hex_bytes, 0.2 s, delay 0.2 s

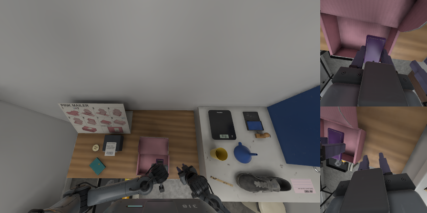R 134 827 -98, -21 95 24, 91 10 41, 32. L -4 842 -92, -1 100 2, 100 1 -6, 49. Base. Head 0 69. Camera 1747, 0 93 36, 100 0 0

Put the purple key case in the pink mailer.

800800800800800800A8C81E7FF9858008008008A5800800800800800
